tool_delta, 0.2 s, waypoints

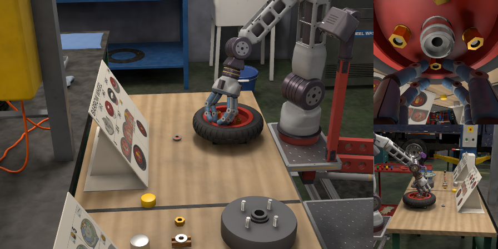R 98 775 1530, -28 89 -36, 79 0 -61, 21, tips 19 -19 147, 18 19 147, -18 18 147, -18 -18 147. Base. Camera 866, 0 46 89, 100 1 0

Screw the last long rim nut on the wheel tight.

R500500500499500498491t500505500i500495500m500495500r500505500 B500500500
